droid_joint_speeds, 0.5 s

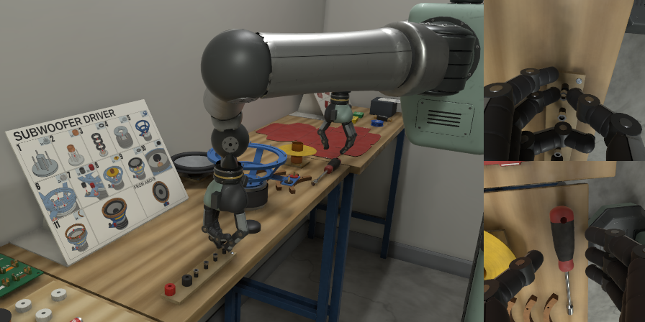R joints 114 75 -129 118 -73 -2 -48, 401 -407 930, -1 1 -100, -100 2 1, 44, tips 0 -32 145, 23 30 147, 0 30 147, -23 30 146. L joints 92 57 -114 119 -69 -11 150, 430 285 884, 3 1 -100, -100 0 -3, 5, tips 0 11 145, 23 -15 147, 0 -11 147, -23 20 108. Torso joints 784. Base. Camera -15 1076 1380, 43 -84 -32, -88 -47 3

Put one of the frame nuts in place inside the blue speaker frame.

[0.00, 0.00, 0.00, 0.00, 0.00, 0.00, 0.00, 0.65, 0.000, 0.000, 0.000, 0.000, 0.000, 0.000, 0.000, 0.000, 0.000, 0.000, 0.000, 0.000, 0.43, -0.14, -0.02, 0.13, -0.18, 0.34, 0.03, 1.00, 0.000, 0.000, 0.000, 0.000, 0.000, 0.000, 0.000, 0.000, 0.000, 0.000, 0.000, 0.000, -0.001, 0.000, 0.000, 0.000]
